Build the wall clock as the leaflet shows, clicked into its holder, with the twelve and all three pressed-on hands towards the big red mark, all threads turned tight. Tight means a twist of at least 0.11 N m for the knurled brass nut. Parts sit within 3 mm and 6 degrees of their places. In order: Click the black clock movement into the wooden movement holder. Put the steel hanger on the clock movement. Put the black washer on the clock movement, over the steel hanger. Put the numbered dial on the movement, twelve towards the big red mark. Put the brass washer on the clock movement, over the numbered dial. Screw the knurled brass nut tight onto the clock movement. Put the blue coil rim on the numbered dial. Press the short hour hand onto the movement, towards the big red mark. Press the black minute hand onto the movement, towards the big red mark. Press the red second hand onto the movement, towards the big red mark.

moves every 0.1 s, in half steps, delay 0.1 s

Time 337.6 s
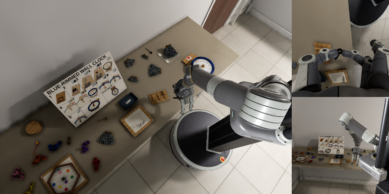C564 R568734372499600500539500408009t500481658i530596676m500514660r470597676e581599301

R570494602500536500500
R573500602501538498500
R572500599501538498500
R574500598501538498500
R575500599501536498500
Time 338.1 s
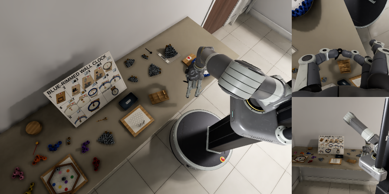C564 R588732400500600500505500400009t500481658i530595676m500514660r470597676e570602327

R575500596500536500500
R576500595500536500500
R579500594501534498500
R578500591503532500500
R573506585503528500500
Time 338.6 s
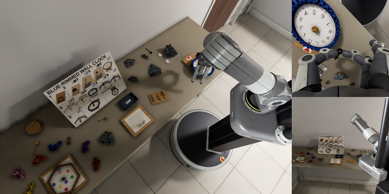C564 R612733429500600499468499405009t500481658i530595676m500514660r470597676e568609359

R565514573501524498500
R543522546501516498500
R518526522503510500500
R507520508
hold
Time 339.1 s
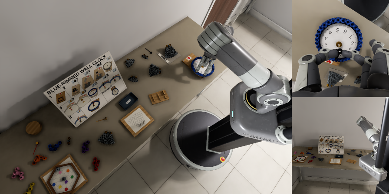C564 R622738440500600500455500411009t500481658i530595676m500514660r470597676e569616375

R500502500500500500500
hold
hold
hold
R503512500499500502500
R504524501496498502500
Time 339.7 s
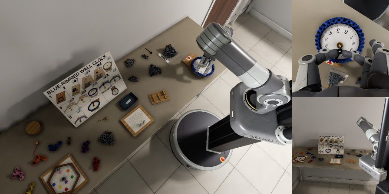C564 R622739440500600500455500411009t500481658i530595676m500514660r470597676e569617376

R502526501
R500520500
R501516498
R500512500
hold
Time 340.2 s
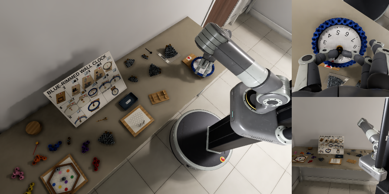C564 R622745440499600498456498410009t500482658i530595676m500514660r470597676e569620379

hold
hold
R500506500t500507497i500503499m500490495r500501499
R500512500t500510495i500504498m500484491r500502498
R500514500t500512494i500502499m500482490r500500499
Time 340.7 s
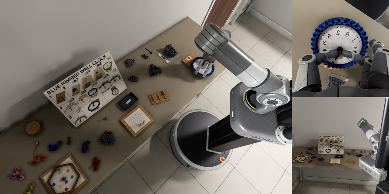C564 R622745440499600498456498410009t500482657i530597675m500514660r470597675e569621379

R500520500i500499501r500499500
Ri500497501m500481490r500498501
R498514499i500497501r500498501
R498504499
R498494499
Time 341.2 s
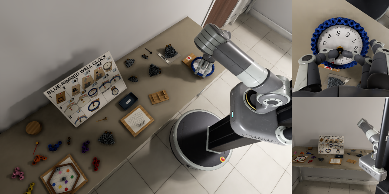C564 R622746440499600499456498410009t500482657i530595676m500515659r470596675e569621379

R500494500
R500496500
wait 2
R500498500t500506496m500490494
Rt500500499m500499500
R500492500t500498500m500501500
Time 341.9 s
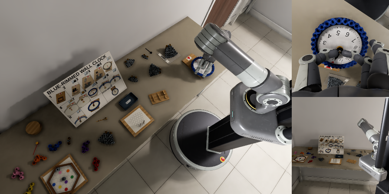C564 R622745440499600498456498410009t500482658i530595676m500514661r470596676e569621379

R500484500t500497500m500503500
R500470500503500500500t500495500m500505499
R500462500504500498500t500492500i500513494m500510500r500513493
R500474497t500494500i500517491m500508500r500520489
Ri500520488r500520488
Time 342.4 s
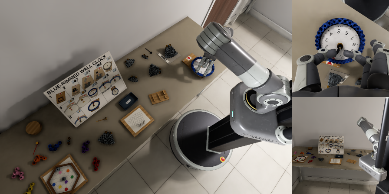C564 R622738440500600500456500410024t500475658i530605671m500522661r470606670e570616375

Ri500516489r500516489
Ri500512491r500510492
R500498500500498500500t500502500i500508493m500498500r500507494
R496488502500488500500i500505496
R489476504500472500500
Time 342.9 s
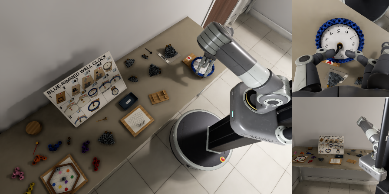C564 R622736440500600500462500407024t500475658i530624657m500522661r470624658e570615375

R471474511500454500500r500501499
R455478518500438500500
R446488521500428500500
R443496521500424500500
R444498523500422500500
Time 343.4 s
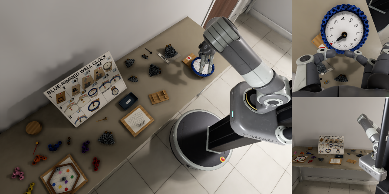C564 R610733445500600500518500402023t500476658i530624657m500522661r470624657e573607372

R446498521500422500500
R448500521500422500500
R450500519502422501500
R450500519502422501500
R451500518500422500500
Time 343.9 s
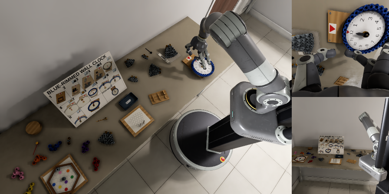C564 R596733450500600500581500442023t500476658i530624657m500522661r470624657e577602375

R451498518500422500500
R450500519500422500500
R450500519500422500500
R450500519500422503500
R450498519500422503500
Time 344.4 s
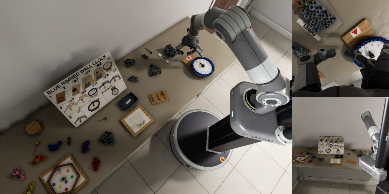C564 R580733456500600500598500522023t500476658i530624657m500522661r470624657e581600379

R448498521500420500500
R446500521500422500500
R443502521500422500500
R439500523500422500500
R432498526500426503500
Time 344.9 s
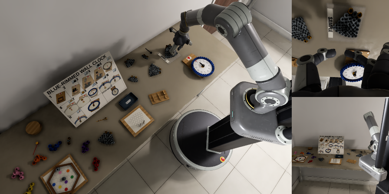C564 R566733462501600500561500579023t500476658i530624657m500522661r470624657e584602386

R414498532500448503500
R399500538500474500500
R392504541500490500500
R392510541
R406528536
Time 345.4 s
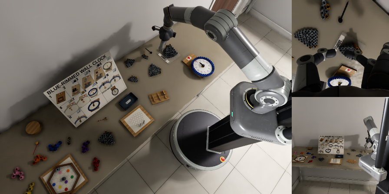C564 R539733472501600499538500592023t500476658i530624657m500522661r470624657e578620393

R423550531
R451556520
R480546510
R496526502
hold
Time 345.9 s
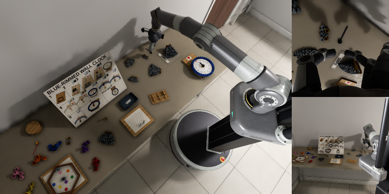C564 R527745476501600499538500592023t500476658i530624657m500522661r470624657e576638399

hold
hold
R493518502
R486538505
R489550504
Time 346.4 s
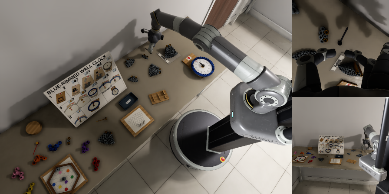C564 R526749477500600500538500592023t500476658i530624657m500522661r470624657e577643401

R495548504
R498538499502500501500
R498526499
R500512500
hold
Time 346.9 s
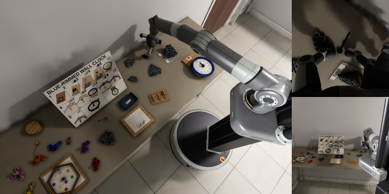C564 R525758477500600500538500592023t500476658i530624657m500522661r470624657e577650402

hold
hold
R500502500t500504500m500495500
R500504500
Rt500504500m500494500
Rt500504500m500494500
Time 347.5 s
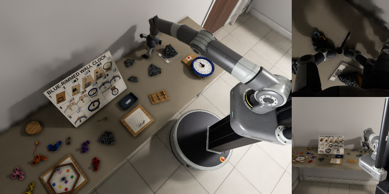C564 R525759477500600500539500592016t500478658i530624657m500518661r470624657e577650402

Rt500504500m500494500
Rm500494500
Rt500500499m500498499
Rt500501498i500498502m500495497r500497503
Rt500502498i500494505m500495496r500493506
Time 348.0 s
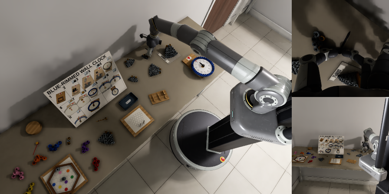C564 R525758477500600500539500592009t500480658i530624658m500513660r470624657e577650402

Rt500504498i500492507m500494497r500493506
Ri500492506r500492506
Ri500492506r500492506
R500498500i500492506r500492506
R500484500i500492505r500492505
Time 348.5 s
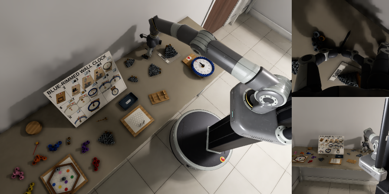C564 R525758477500600500539500592009t500480658i530615665m500513660r470615665e577650402

R501464498i500492505r500492505
R501432496i500494504r500492505
R502404494i500493504r500492505
R504386488r500492505
R510378480
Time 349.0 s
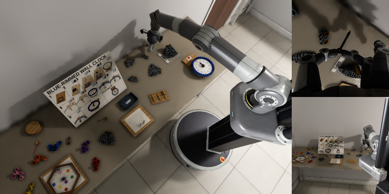C564 R526741476499600501539500592009t500480658i530603673m500513660r470602673e576633398

R515376471i500497502r500497501
R522380462i500497501r500499500
R530386452498502499500
R534392443r500497501e519404436
R543400435i500497501
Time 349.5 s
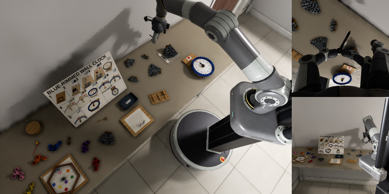C564 R531709466499600501540500592009t500480658i530598675m500513660r470598675e581604383

R551408428
R563420425498502496500
R575432424
R586446425
R598458429498502499500
